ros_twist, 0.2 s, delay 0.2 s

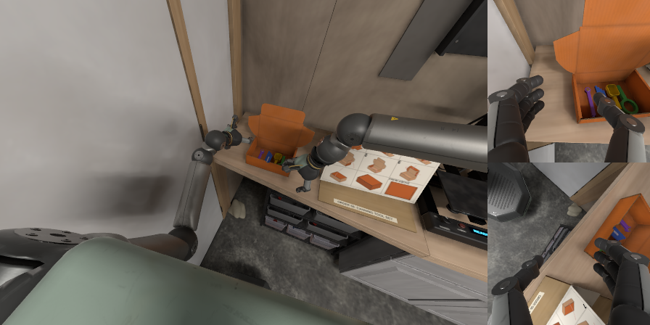R 541 -76 179, 19 23 -95, 81 51 28, 81, tips 0 -50 145, 23 48 147, 0 48 147, -23 48 147. L 722 191 192, 83 -19 -53, -27 -96 -7, 79, tips 0 49 145, 23 -48 147, 0 -48 147, -23 -48 147. Base. Camera 130 21 718, 62 17 -77, 26 -97 0

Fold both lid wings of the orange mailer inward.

right_twist: {linear: {x: 0.103, y: -0.023, z: 0.026}, angular: {x: 0.40, y: -0.19, z: -0.58}}
right_gripper: {position: 0.081}
right_thumb: {thumb_x: 0.000, thumb_y: 0.000, thumb_z: 0.000}
right_index: {index_x: 0.000, index_y: 0.000, index_z: 0.000}
right_middle: {middle_x: 0.000, middle_y: 0.000, middle_z: 0.000}
right_ring: {ring_x: 0.000, ring_y: 0.000, ring_z: 0.000}
left_twist: {linear: {x: 0.127, y: -0.024, z: 0.014}, angular: {x: -0.05, y: 0.33, z: -0.32}}
left_gripper: {position: 0.081}
left_thumb: {thumb_x: 0.000, thumb_y: 0.000, thumb_z: 0.000}
left_index: {index_x: 0.000, index_y: 0.000, index_z: 0.000}
left_middle: {middle_x: 0.000, middle_y: 0.000, middle_z: 0.000}
left_ring: {ring_x: 0.000, ring_y: 0.000, ring_z: 0.000}
cmd_vel: {linear: {x: 0.000, y: 0.000}, angular: {z: 0.00}}
